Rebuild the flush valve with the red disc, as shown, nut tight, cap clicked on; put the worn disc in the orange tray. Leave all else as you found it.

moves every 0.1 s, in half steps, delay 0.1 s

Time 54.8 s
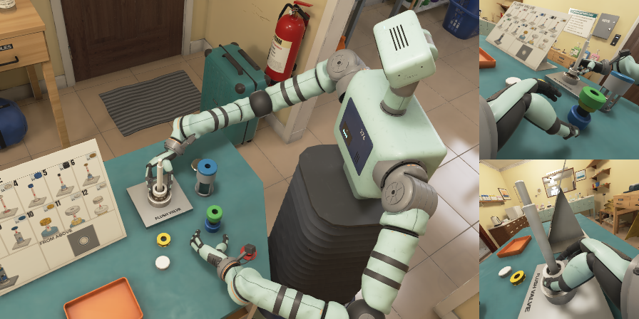C549 R481756433518550415402500479023t513514605i513563606m505537556e555742520 L522766401504542591600499496063t513499605i518423605m503423605e612736338

R503408501m500500498
R503404501e477468503
R503404501
R503408501
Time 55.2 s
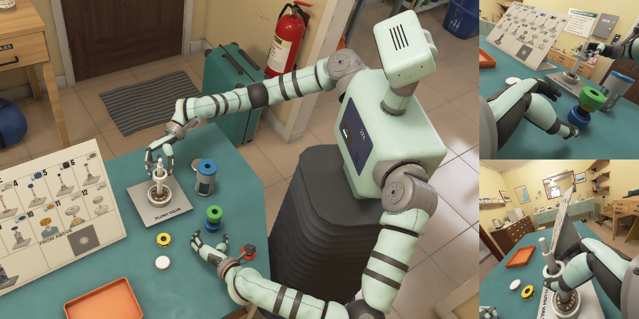C549 R481736433518550415402500479023t513514605i513563606m505537554e550735522 L522766401504542591600499496063t513499605i518423605m503423605e612736338

R503418501
R503440501
R503460503
R503480503
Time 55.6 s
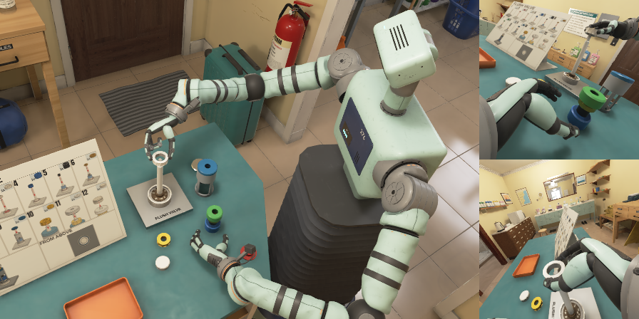C549 R481721433518550415402500479023t513514605i513563606m505537553e546728523 L522766401504542591600499496063t513499605i518423605m503423605e612736338

hold
R501496502
hold
hold
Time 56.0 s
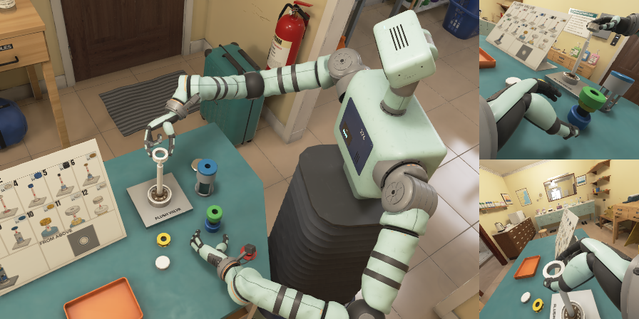C549 R481720433518550415402500479023t513514605i513563606m505537553e546728523 L522766401504542591600499496063t513499605i518423605m503423605e612736338

Lt500501500i499498500m500505499
Lt500505500i498494500m500519493
Lt500509499i496490499m501537475
Lt500510499i496490499m502535462
hold
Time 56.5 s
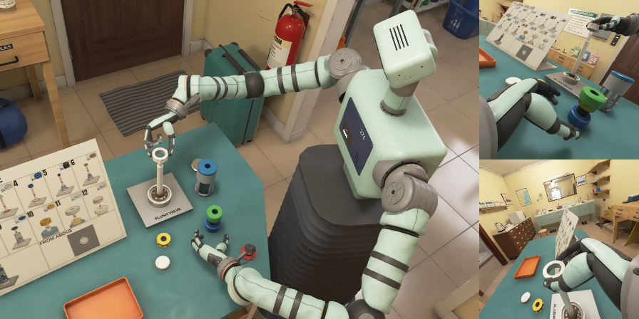C549 R481720433519550415402500479023t513514605i513563606m505537553e546728523 L522766401504542591600499496059t513505604i515415605m504450592e612736338

Lt500504499
Lm500503493
Lm500500495
hold
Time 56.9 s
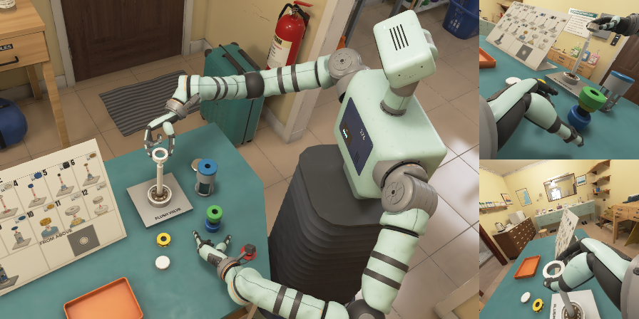C549 R481720433519550415402500479023t513514605i513563606m505537553e546728523 L522766401504542591600499496059t513510603i513413604m505464565e612736338

hold
hold
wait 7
R502484506 L501484502t500491501i500504501
R498474516 L497466503t500485501i500510501e487476490
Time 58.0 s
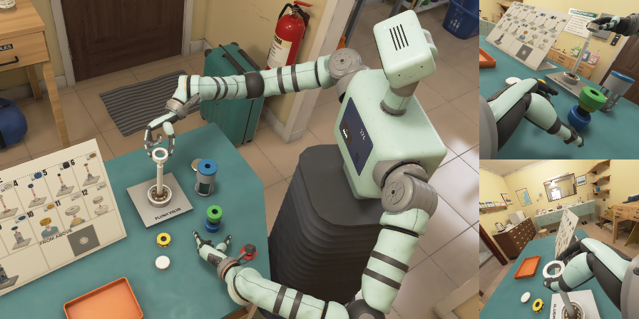C549 R481719434518550415402500479023t513514605i513563606m505537553e545728523 L522764401504542591600499496058t513509603i513413605m505463562e612735338

R488476539 L487442510t500484501i500512501
R478486563 L474426517t500487500i500509499
R472504580 L458426530498500501500t500488500i500508499
R470516583 L440436539494498500500t500493500i500510499
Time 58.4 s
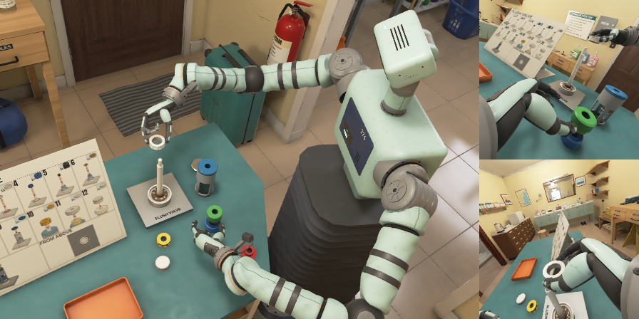C549 R477717446519550415402500479023t513514605i513563606m505537553e546726529 L516751405504542590600499495034t513492604i513427605m505463562e605726336

R476516565 L428454546485492500500t500494500i500505500
R488510541 L423474550476488499500i500506500
R497504519 L422494548472484500500i500502500
L424512547470484501500t500494500i500507500m500500497
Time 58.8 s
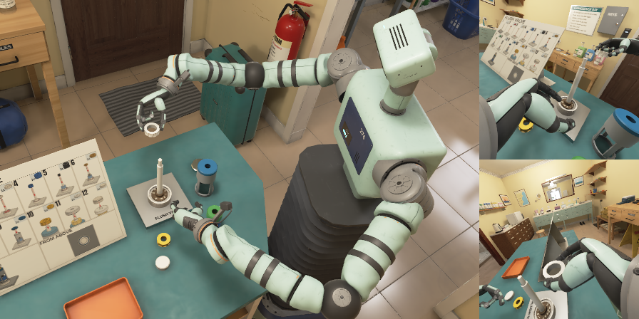C549 R473720456519550415402500479023t513514605i513563606m505537553e547726533 L498746415498555583600498503025t513486604i513434605m505463562e586713342

R503496501 L429526543470484501500t500501500i500501500m500501500
L438534538472486500500t500496500i500505500m500500499
L457530528481490501500t500502500i500498500m500500502
R504496499 L474522517490494502500
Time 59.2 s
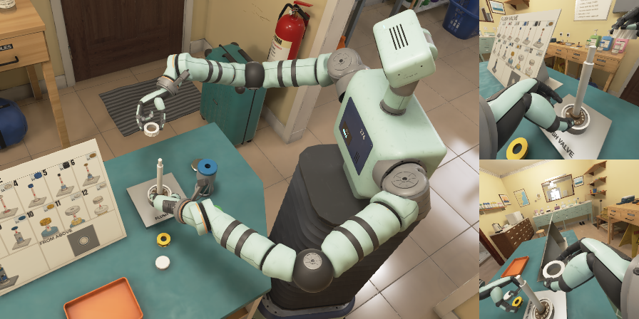C549 R473720456519550415402500479023t513514605i513563606m505537553e547726533 L484753423492569572599500512020t513484604i513438605m505463561e573708355

L490512506m500500501
L500500500498498501500
Li499500500
hold
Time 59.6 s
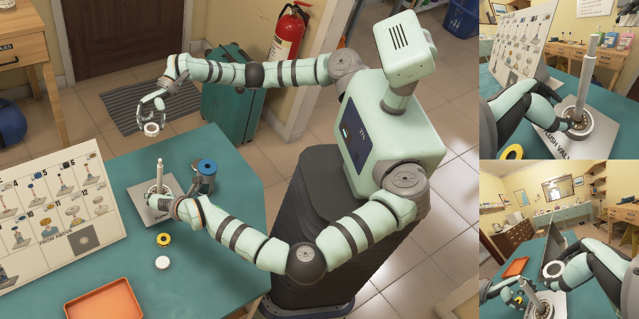C549 R473720455518550415402500479023t513514605i513563606m505537553e547726533 L483755424490571570599500513024t513486604i513435605m505463562e572709357

hold
hold
L504506509
L503514518
L500524528
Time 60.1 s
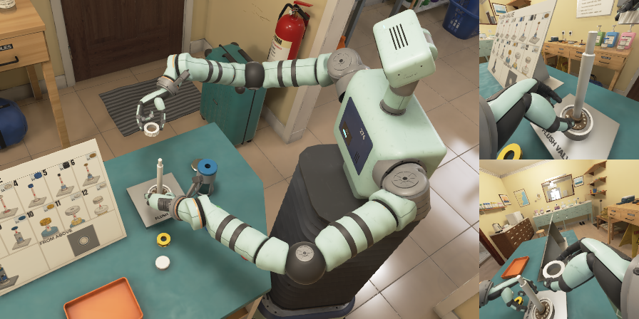C549 R473720456519550415402500479023t513514605i513563606m505537553e547726533 L482757425490571570599500513023t513486604i512436605m505463562e571710358

L499532535t500497500i500503500
L501526530t500492500i500508500e488514529
L502516521t500496500i500505500
L502506510t500495499i501505499m500500499
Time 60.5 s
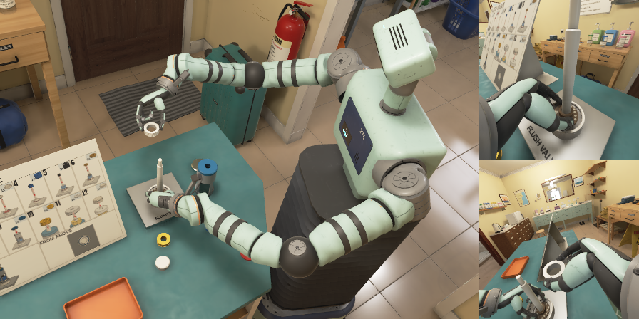C549 R473720456519550415402500479023t513514605i513563606m505537553e547726533 L482763432490571570599500513016t513481604i512441605m505463562e569714364

Lt500499500i500502500m500500501
Lt500497500i500504500m500500501
hold
Lt500496500i500504500
Lt500498499i501502499m500500499
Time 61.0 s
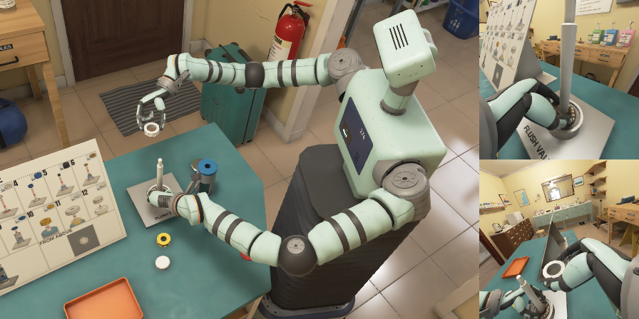C549 R473720456519550415402500479023t513514605i513563606m505537553e547726533 L482763432490571570599500514013t513479605i513443605m505464563e569714364

Lt500494498i501506498m500500497
Rt502509499m500501499 L504496500t500493498i501507498
L504486500m500500497
L504472500t501493499m500500497
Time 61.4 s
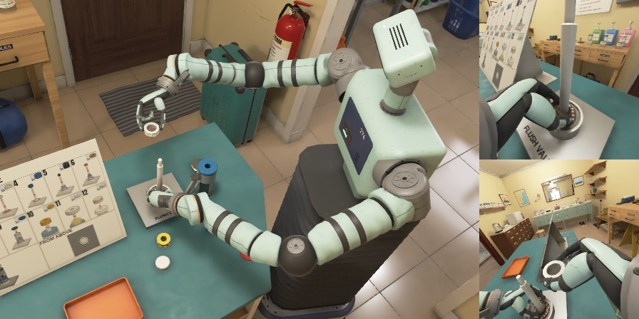C549 R473720456519550415402500479023t513514605i513563606m505538553e547726533 L482762432490571570599500514012t513478604i513444605m505464560e569713364

L504452500
L504434499m500500497
L504418500
L504408500
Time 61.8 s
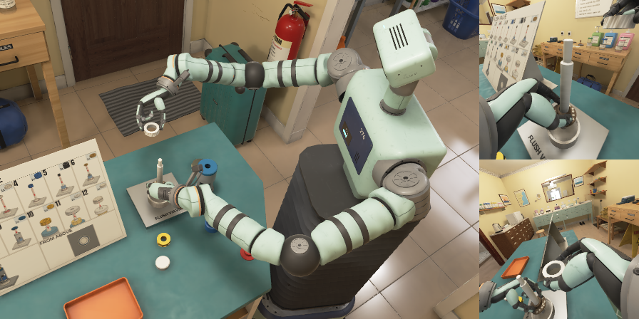C549 R473720456519550415402500479023t514514605i513563606m505538552e547726533 L482749432490571570599500514012t513478604i513444605m505463557e569707361

L504402500m500500497
L504402500
Rt499509499 L503406501e499446496
L503416501e496452501
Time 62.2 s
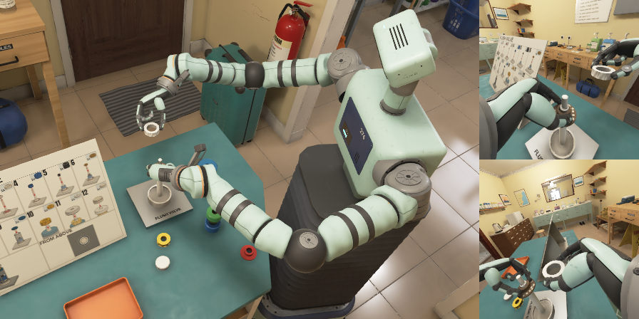C549 R473720456519550415402500479023t514514605i513563606m505538552e547726533 L482728432490571570599500514012t513478604i513444605m505463554e568695358

L504438500m500499499e497468503
L504460500
L502480499
L502492499
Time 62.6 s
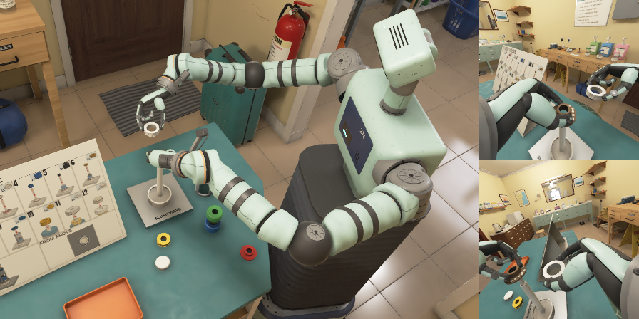C549 R473720456519550415402500479023t512514605i513563606m505538552e547726533 L482719432490571570599500514012t513478604i513444605m505462553e568689358

hold
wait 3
L506498498
hold
hold
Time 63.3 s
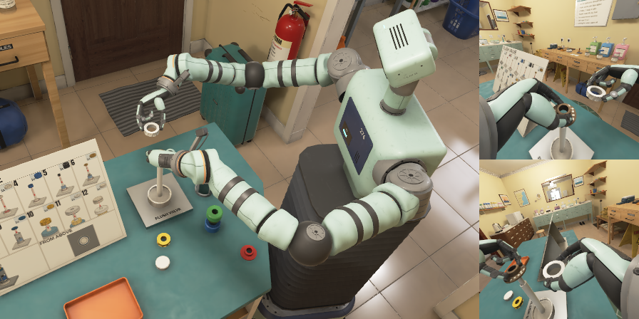C549 R473720456519550415402500479023t512514605i513563606m505538552e547726533 L482719431490571570599500514012t513478604i513444605m505462553e569689358

L503496501
hold
L504496499
L503488490
L500482478500498500500
L495488450500490500500
